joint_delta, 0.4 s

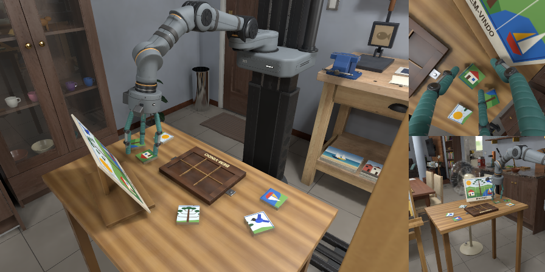R joints 3 -5 67 54 -16 54 84, 775 8 53, 21 -1 -98, 97 -9 21, 85. Torso joints 817. Base. Camera 1179 677 555, -62 -59 -52, -68 73 -1

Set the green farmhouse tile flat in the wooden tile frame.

R500506540478501478505500
